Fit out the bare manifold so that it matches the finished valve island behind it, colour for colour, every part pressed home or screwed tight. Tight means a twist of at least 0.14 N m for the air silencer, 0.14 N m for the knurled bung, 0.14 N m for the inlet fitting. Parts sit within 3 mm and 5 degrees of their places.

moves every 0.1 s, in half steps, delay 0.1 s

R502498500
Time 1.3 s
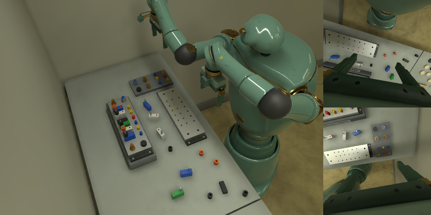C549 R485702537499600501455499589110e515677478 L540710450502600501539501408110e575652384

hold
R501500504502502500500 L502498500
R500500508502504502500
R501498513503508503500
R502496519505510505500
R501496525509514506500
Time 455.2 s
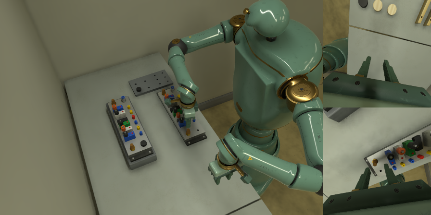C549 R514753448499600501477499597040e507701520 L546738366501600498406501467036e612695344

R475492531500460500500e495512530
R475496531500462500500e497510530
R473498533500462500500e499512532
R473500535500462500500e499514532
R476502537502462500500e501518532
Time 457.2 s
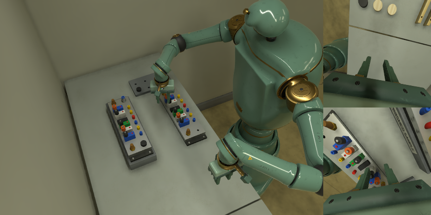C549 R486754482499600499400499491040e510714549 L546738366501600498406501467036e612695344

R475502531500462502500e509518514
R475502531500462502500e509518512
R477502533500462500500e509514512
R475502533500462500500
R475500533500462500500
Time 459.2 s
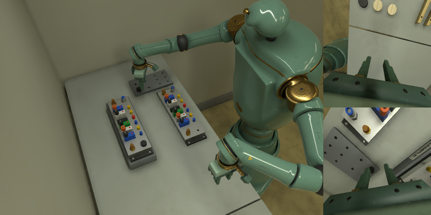C549 R459757516501600498494498400040e515721558 L546738366501600498406501467036e612695344

R475504531502462502500
R475510529502462500500
R477516527500460500500
R483524523500460500500
R487530519500464502500
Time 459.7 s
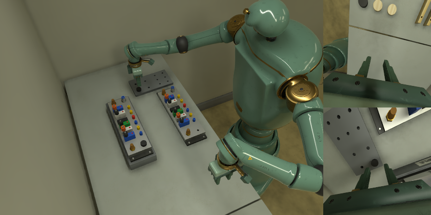C549 R453760523502600499529498404040e515722556 L546738366501600498406501467036e612695344

R494536512500476502500
R500538504
R502530500
R500520500
R500508500
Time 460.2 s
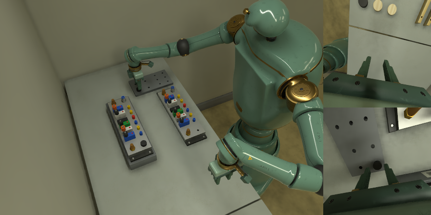C549 R452769525501600499539499408040e516726555 L546738366501600498406501467036e612695344

hold
R500500500
hold
hold
R502504500
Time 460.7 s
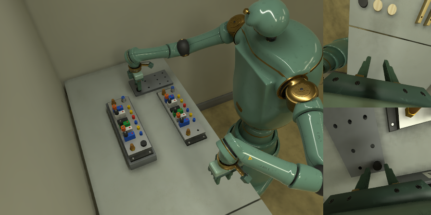C549 R452769525501600499539499408040e517726555 L546738366501600498406501467036e612695344

R504508500
R504514500
R502518500
R500520500
R500518500
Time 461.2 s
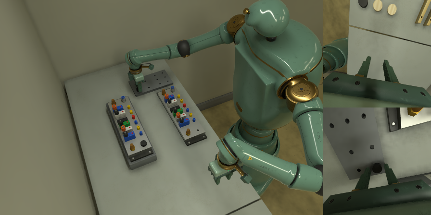C549 R453773525501600499539499408040e517728554 L546738366501600498406501467036e612695344

R502514498
R502512500
hold
hold
hold
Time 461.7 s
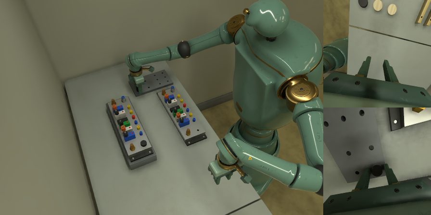C549 R453776525501600499539499408040e518728554 L546738366501600498406501467036e612695344

R502500500500498500460
hold
R502498500500500500500
hold
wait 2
R500494502
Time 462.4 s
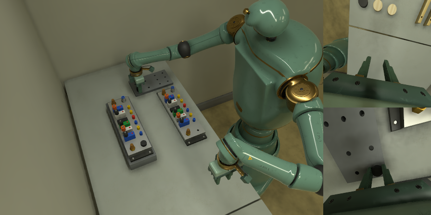C549 R453776524501600499540499408027e518729554 L546738366501600498406501467036e612695344

R500486502
R500474500
R502464500
R500452502
R500444502
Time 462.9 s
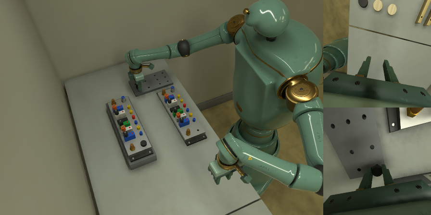C549 R453769525501600499540499408027e517726555 L546738366501600498406501467036e612695344

R500434502e488478502
R504426498500498500500e486470505
R521426479500490500500e485458523
R542436460500480500500e487450535
R560462442500474498500e493466528
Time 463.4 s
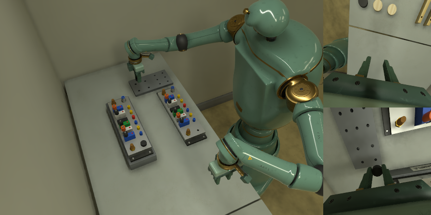C549 R457751521499600499546500411027e514717560 L546738366501600498406501467036e612695344

R571484433500472496500
R577496427500472496500
R579498425498474498500
R579498427498474498500e494490494
R577498431498472498500
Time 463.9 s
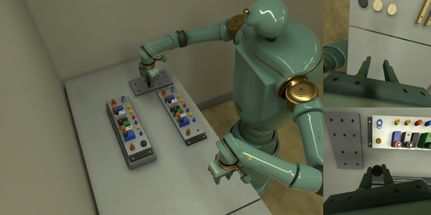C549 R476749503500600500566499425027e513715561 L546738366501600498406501467036e612695344

R573500429500472498500
R573502427500474498500
R575500427500474500500
R575500429498472500500
R573500429498472500500
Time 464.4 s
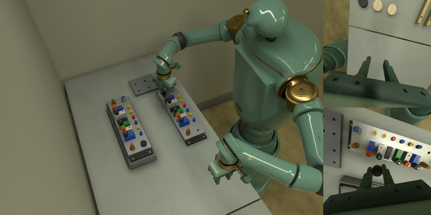C549 R495749485501600500582500443027e510715552 L546738366501600498406501467036e612695344

R571500427500474498500e493508438
R573502429500474498500
R575502429500474500500
R575500429498472500500
R575500427498472500500
